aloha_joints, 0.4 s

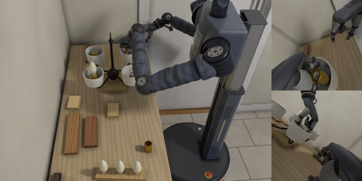R joints -29 24 35 131 79 -55 -40, 392 -324 963, 47 24 -85, 76 38 53, 32, tips 15 14 124, 15 79 126, 6 44 74, -10 40 66, -21 39 60. L joints 62 1 -69 97 45 -78 28, 454 -170 997, 0 0 -100, -57 82 0, 11, tips 1 -29 124, 27 -64 125, 6 -45 69, -10 -42 61, -22 -41 56. Torso joints 737. Base. Camera 389 1093 1894, 2 -72 -69, -100 -3 0
[1.077, 0.026, -1.201, 1.697, 0.781, -1.369, 0.487, 0.11, 0.001, -0.029, 0.124, 0.027, -0.064, 0.125, 0.006, -0.045, 0.069, -0.010, -0.042, 0.061, -0.022, -0.041, 0.056, -0.506, 0.414, 0.615, 2.285, 1.371, -0.962, -0.702, 0.33, 0.015, 0.014, 0.124, 0.015, 0.079, 0.126, 0.006, 0.044, 0.074, -0.010, 0.040, 0.066, -0.021, 0.039, 0.060, 0.737, 0.000, 0.000, 0.000]

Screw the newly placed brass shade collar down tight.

[1.077, 0.026, -1.201, 1.695, 0.781, -1.368, 0.485, 0.09, -0.007, -0.030, 0.124, 0.035, -0.063, 0.125, 0.006, -0.045, 0.069, -0.010, -0.042, 0.060, -0.021, -0.041, 0.056, -0.506, 0.414, 0.616, 2.285, 1.371, -0.962, -0.702, 0.33, 0.015, 0.014, 0.124, 0.015, 0.079, 0.125, 0.006, 0.044, 0.075, -0.010, 0.040, 0.066, -0.021, 0.040, 0.060, 0.737, 0.000, 0.000, 0.000]
